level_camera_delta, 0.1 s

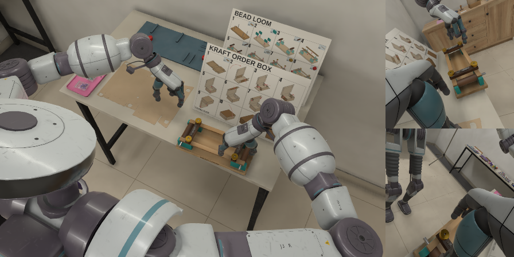R 107 1148 608, 0 100 0, -100 0 0, 61, tips 21 3 153, 21 113 155, 9 55 93. L -142 1138 840, -6 99 -16, -94 0 34, 51, tips 21 -5 153, 21 -98 155, 8 -54 93. Base. Camera 2068, -4 85 53, 100 5 0

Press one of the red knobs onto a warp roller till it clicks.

R500500500500500500495t500504500i500497500m500500500 L494500559495471501486t500490500i501511500m500500500 B500500500
